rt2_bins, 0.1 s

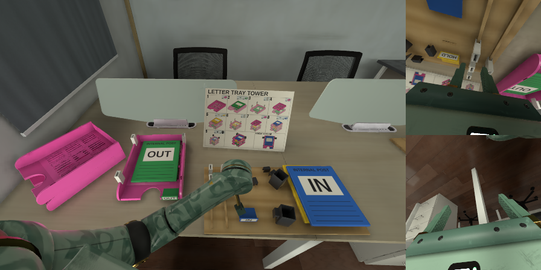R 169 -327 725, 41 0 -91, -2 100 -1, 110. L 463 54 848, 41 14 -90, -34 94 -1, 36. Base. Head 20 44. Camera 134 28 1404, 68 25 -69, 34 -94 0

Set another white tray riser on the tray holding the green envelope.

0 128 128 128 128 128 128 0 128 129 119 128 128 128 172 128 128 128 128 128
